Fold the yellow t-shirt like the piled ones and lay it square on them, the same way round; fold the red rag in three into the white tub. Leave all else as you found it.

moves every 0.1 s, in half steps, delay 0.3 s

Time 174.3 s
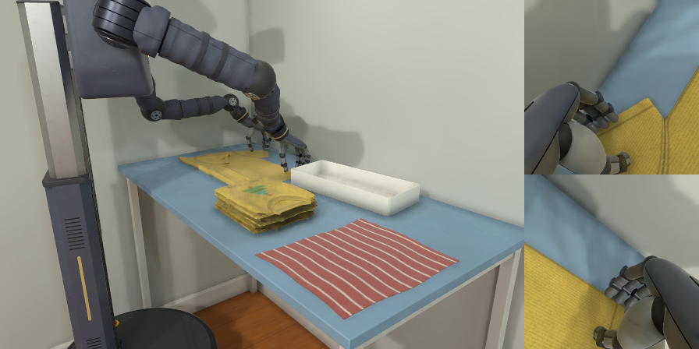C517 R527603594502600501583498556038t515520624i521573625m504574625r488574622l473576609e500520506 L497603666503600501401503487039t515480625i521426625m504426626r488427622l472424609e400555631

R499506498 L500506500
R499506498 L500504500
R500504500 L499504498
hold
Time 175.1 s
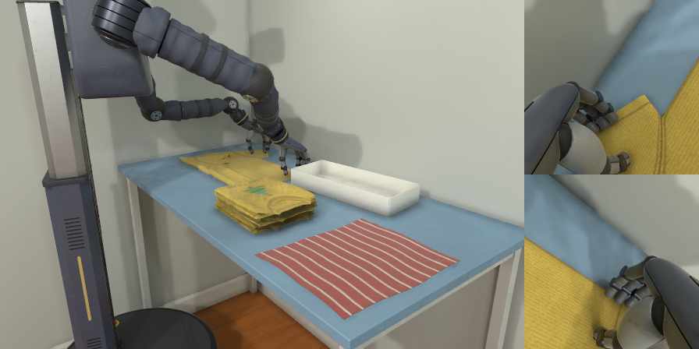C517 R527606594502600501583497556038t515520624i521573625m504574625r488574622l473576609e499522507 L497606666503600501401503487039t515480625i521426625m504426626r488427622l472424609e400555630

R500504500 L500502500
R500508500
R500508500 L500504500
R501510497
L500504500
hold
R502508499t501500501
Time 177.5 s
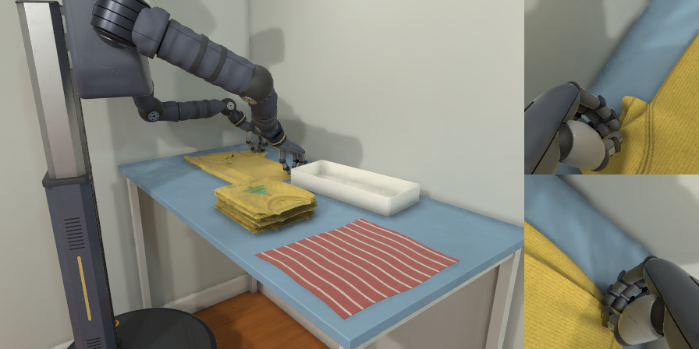C517 R525607593503600502583496556001t516544620i521559624m504561623r488560622l472562609e498523506 L495607666504600501401504487000t516455620i521440624m504440624r488440622l473438609e398555630

R492510495i499488496l500498500 L493510500r500502500l500502500
Rt502515493i499487496m501496499r500498500 Lt502485493i499512496m501505498
R495510496t502517491i500485495m501495498l500498500 L493510500t502483492i499514495m501506498r500502500l500502500
R495510496t502518491m501494498r500498500 L493510500t502482491
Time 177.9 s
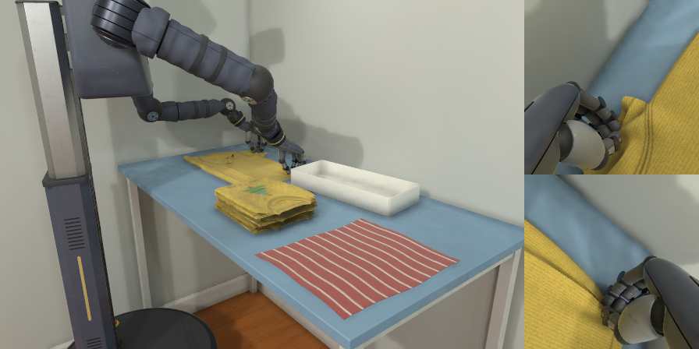C517 R525607592503600502583496556000t517545621i521559624m504558623r488557622l472559609e499523505 L494607666504600501401504487000t516455620i521441624m504442624r488443622l472441609e397555630

R494510494t502519491i499485494l500498500 L493510500i500515495
Lt502481491m500506498r500501500l500501500
Ri499484495m500494498r500499500 L494510499i500516494
R498510497t503519490i500484494 Lt502481490m500507497r500502500l500501500
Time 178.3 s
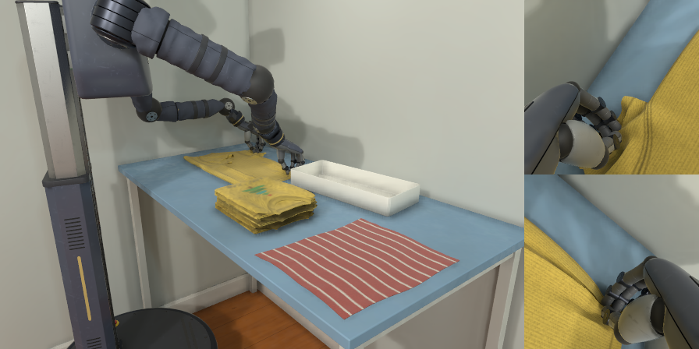C517 R524607592503600502583496556000t517545621i522558625m505557624r488555622l472557609e499523505 L493607666504600501401504487000t516454621i520441625m505443624r488445622l472443609e396555630

Rr500499500l500499500 Lt502481490l500501500
Rt502520490i498484493m500493497r500498500l500498500 Li498516494
hold
hold
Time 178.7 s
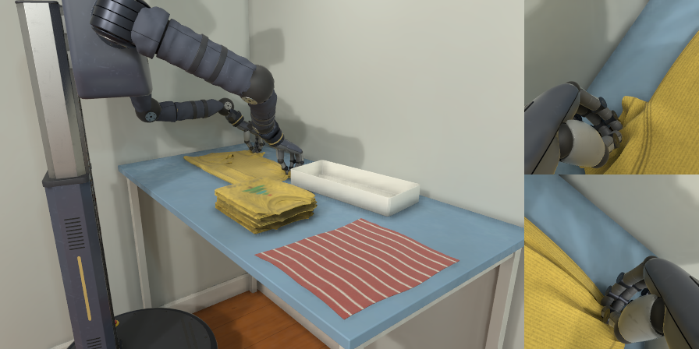C517 R524607591503600502583496556000t516545621i522558625m505556624r488554622l472556609e499523504 L492607666504600501401504487000t516454621i522441625m504443624r488446622l472444609e396555630

Lt503480490i499517494l500501500
Ri500483494
R501510497 Lm500507497
Rt503521490 Lm500508497r500501500
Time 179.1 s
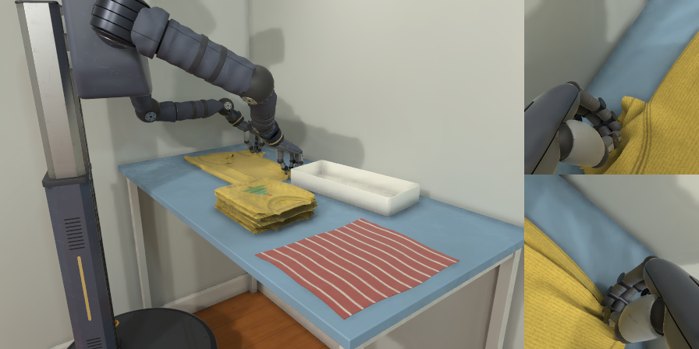C517 R523607591503600502583496556000t515545621i520558625m504556624r488552622l472554609e499523504 L492607666504600501401504487000t516454621i520441625m504444624r488447622l472445609e396555630

Lt503479489i500517493
Rm500493497 Ll500501500
Ri498483493r500499500l501499500
R498508501t503521489 L498508501i499517493
R498504501m501492497 L498504501
R498498501 L500498500499500503500
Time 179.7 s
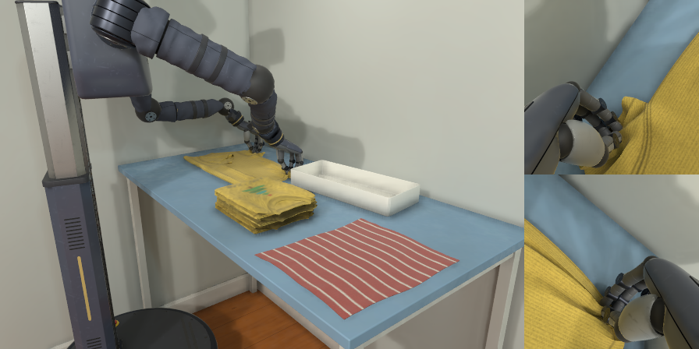C517 R524607591503600502583496556000t516546621i522557625m504556624r488552622l472554609e499523504 L492607666504600501401504487000t516454621i521442625m503445625r488448622l472446609e396555630

R499490498t503522489 L500490500499500503500m501507497
R499486498 L500484500
R500484500i497483493 L500482500r500501500
R500486500r500499500l500499500 L500484500500498500500
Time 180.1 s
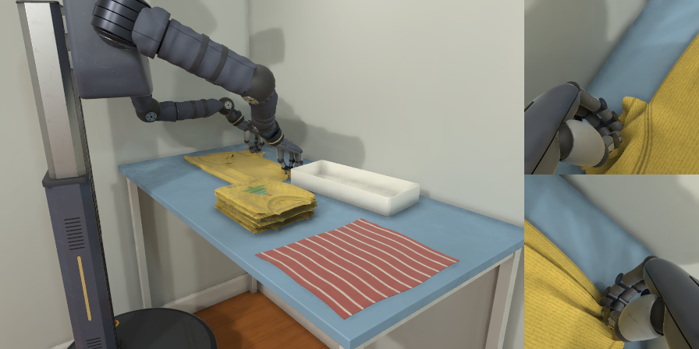C517 R523606591503600502583497556000t516546621i522557625m504555625r488551622l473553609e499523504 L492606666503600500401503487000t516454621i522442625m503445624r488448622l472447609e396555630

R500492500i498482493 L500490500
R500498500m500492496
hold
Ri498482492
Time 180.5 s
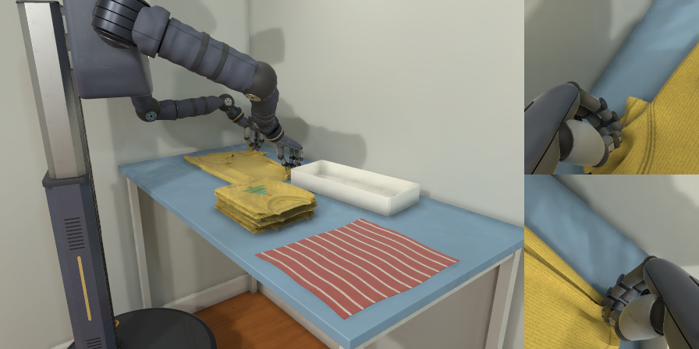C517 R523603591502600502583497556000t515547621i520557626m504555625r488551622l473553609e501521503 L492603666503600500401503486000t516454621i522442625m504445625r488449622l472447609e395555631

Rt503522489r500499500l500499500
R500500500
hold
Ri500481492
hold
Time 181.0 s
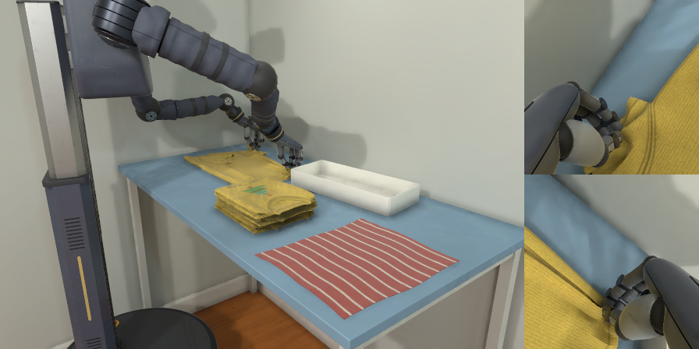C517 R523603591502600501583497556000t515548621i520557626m503554624r488550622l473552609e501521503 L492603666502600500401502486000t516454621i522442625m504445625r488449622l472447609e395555631

R499498498500502500500 L496486498502496499500
R495494496501504497500 L488462491501486494500
R492490495502506496500t503517490 L482454486500482493500
R491490494502506496500 L482460486501486494500
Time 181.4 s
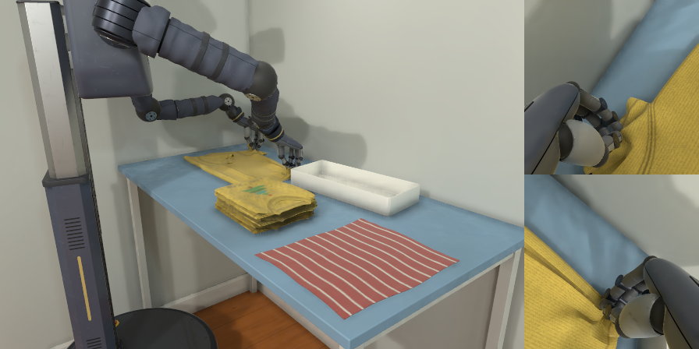C517 R523603591502600501583497556000t516552620i522553625m503554625r488549622l473551609e501521503 L492602666502600500401503486000t516454621i522442625m504445625r488449622l472447609e395555631

R493490493 L483468487501488497500i498517493
R494492494502502499500m501492497 L482474486501488497500
R493492497502502499500 L481476484501490494500
R491492494501504497500 L478476483501490494500
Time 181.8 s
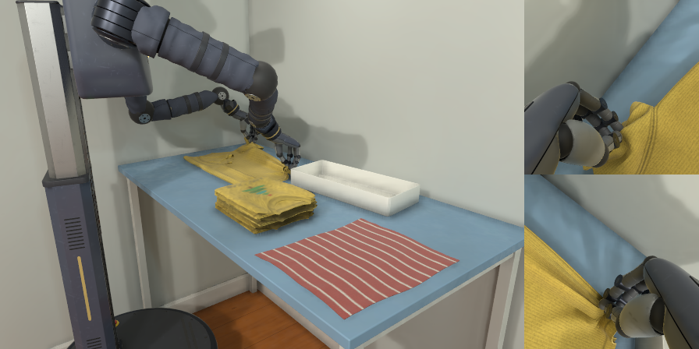C517 R522601590505600503585494553000t515552620i523554625m503554624r488549622l473551609e501521502 L489593663507600502403507475000t516454621i522442625m504445625r488449622l472447609e390557628

R490492492 L475476483502490496500
R490492492501502497500 L472478482502490496500
R491494494503502498500 L473482479501490497500
R490496492502504499500 L473484479501490497500
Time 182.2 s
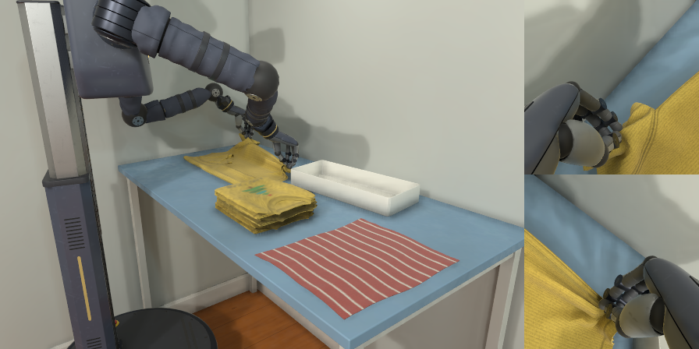C517 R520599589506600504586493551000t515552620i523554625m503554625r488549622l473551609e501520501 L484588660510599504406511467000t516454621i521442625m504445625r488449622l472447609e384558624

R488496491501504497500 L470484479501488494500
R489494493 L469486477503488493500
R488496491501502497500 L469488477504490495500
R489496493502502496500 L469492477502490496500
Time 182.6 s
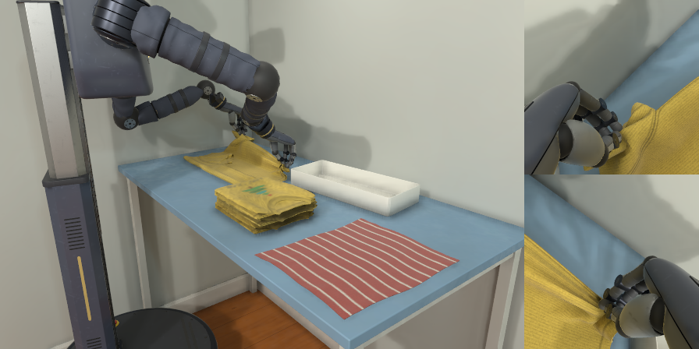C517 R518598588508600505587491549000t515552620i523554625m503554625r488549622l473551609e502521499 L478584656513599506409514460000t516454621i521442625m504445625r488449622l472447609e378560619

R488498491502502496500 L469494477502490496500
R489500490501504497500e503494501 L469496477504490495500
R488500491501504497500e506486506 L469498477503490493500
R487498494e507480512 L470502479503490493500
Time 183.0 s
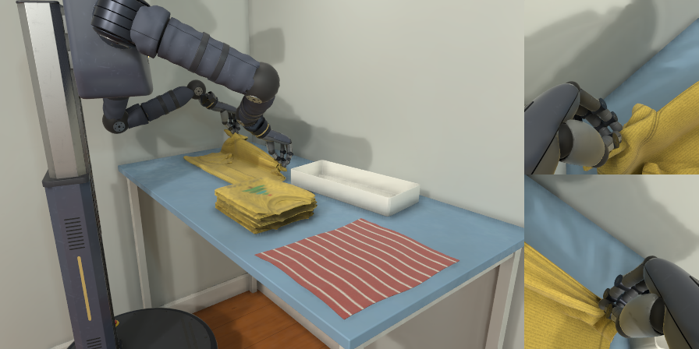C517 R516597586511599506587488547000t515552620i523554625m503554625r488549622l473551609e502521497 L471581651516598509414519453000t516454621i521442625m504445625r488449622l472447609e372561610

R489500493501502497500e507480512 L470504479504490495500e463492464
R490502492502504496500e506480513 L472506477504488495500e456486475
R489504493502504496500e505480516 L472508477504488495500e456484478
R489502493e503480517 L472510477504490495500e459484476
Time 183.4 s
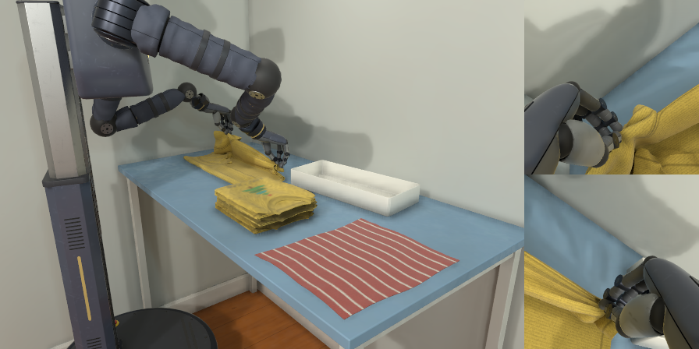C517 R513597584513599506588486545000t515552620i523554625m503554625r488549622l473551609e503519498 L465581646520597513419524447000t516454621i521442625m504445625r488449622l472447609e365562600

R489504493501502497500e503482517 L473514479504490495500e463484474
R491504494502502496500e502482518 L476516480506490494500t503479489e466484472
R491506494502502496500e500484519 L477518482506490494500e469484470
R491506494501504497500e498486520 L478520483506490494500e474484469
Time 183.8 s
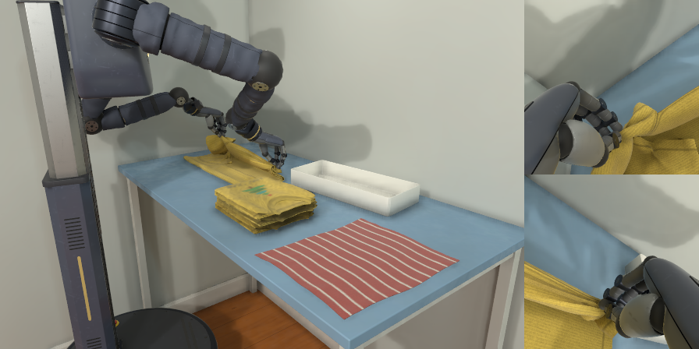C517 R511597583515599507589483543000t515552620i523554625m503554625r488549622l473551609e504515501 L459583642522596518424529441000t515454621i521442625m504445625r488449622l472447609e355558594

R492506495501504497500e497490521 L481522484506490494500e480488468
R493506497501502494500e497490521 L483522487506490494500e484490467
R494508494501502494500e496492519 L484524489506488494500e489492464
R492508495502504496500e496494519 L486526490506488494500e494492464
